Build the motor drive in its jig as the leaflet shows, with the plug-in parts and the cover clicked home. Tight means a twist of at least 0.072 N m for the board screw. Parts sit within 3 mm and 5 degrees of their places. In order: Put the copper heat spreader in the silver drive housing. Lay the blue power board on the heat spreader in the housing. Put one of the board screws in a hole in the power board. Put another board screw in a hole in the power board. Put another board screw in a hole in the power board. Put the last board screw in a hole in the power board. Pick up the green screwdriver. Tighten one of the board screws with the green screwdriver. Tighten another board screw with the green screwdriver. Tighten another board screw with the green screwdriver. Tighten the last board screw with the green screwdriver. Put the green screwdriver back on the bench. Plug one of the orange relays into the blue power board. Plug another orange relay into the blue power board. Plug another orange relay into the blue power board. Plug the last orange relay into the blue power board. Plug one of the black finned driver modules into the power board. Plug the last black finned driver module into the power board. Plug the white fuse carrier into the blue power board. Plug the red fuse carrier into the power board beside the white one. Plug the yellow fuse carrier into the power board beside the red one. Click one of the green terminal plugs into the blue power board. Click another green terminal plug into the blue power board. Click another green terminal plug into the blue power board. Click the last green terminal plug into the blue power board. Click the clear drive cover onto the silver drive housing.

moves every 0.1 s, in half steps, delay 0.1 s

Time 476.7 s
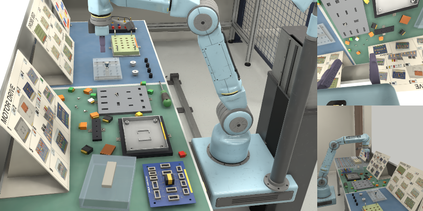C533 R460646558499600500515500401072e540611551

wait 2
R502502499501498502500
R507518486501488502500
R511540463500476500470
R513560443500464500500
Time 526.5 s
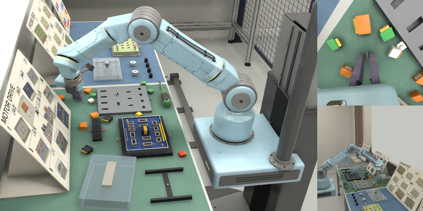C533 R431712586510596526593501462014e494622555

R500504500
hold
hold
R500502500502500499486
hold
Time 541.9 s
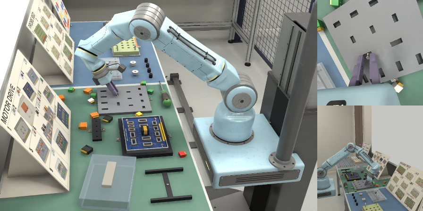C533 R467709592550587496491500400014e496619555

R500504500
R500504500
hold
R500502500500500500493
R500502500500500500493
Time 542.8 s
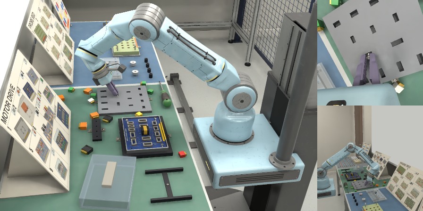C533 R467709592550587496491500400008e496619555

hold
hold
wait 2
R500496500
R500486500
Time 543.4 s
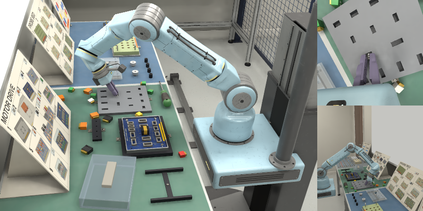C533 R467709592550587496491500400007e496619555

R500472496501498502500
R504466488499492503500
R510472466500480506500
R516482439500468511500
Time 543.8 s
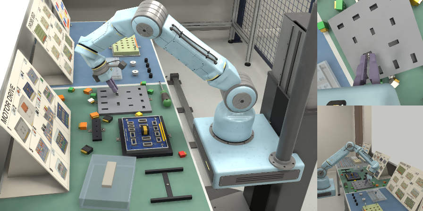C533 R467704591549587497494500400007e499616554

R521492414497456514500
R525496399496444517500
R527496387495440519500
R527494387493440520500
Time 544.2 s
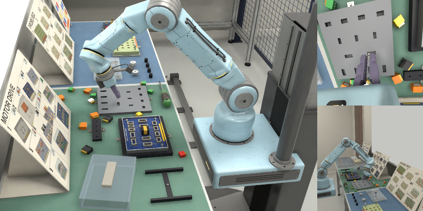C533 R470702577540591508520499402007e510605543

R528494385490440517500
R528496385487440516500e567464468
R527496383485440515500
R529494382484440513500
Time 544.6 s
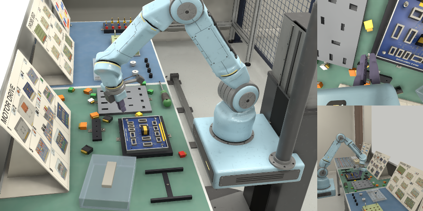C533 R477701549519597517566500425007e526595534

R528494385483442511500
R529496382482442509500
R527496392482446508500
R523498404483452505500
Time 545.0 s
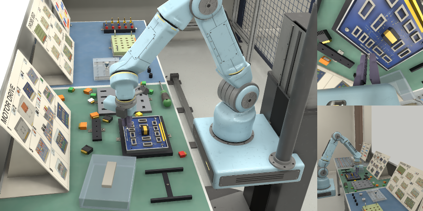C533 R482700526505599511590500457007e536590531

R516504435488468503500
R509512464494482500500
R503518486
R500518496497498499500
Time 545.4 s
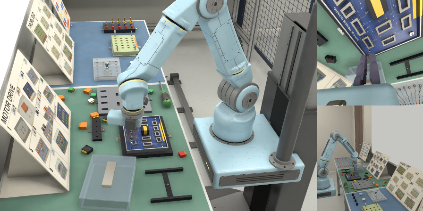C533 R487701507499600501599501488007e537590530

R500510500
R501504502500500500500
R500500500
hold
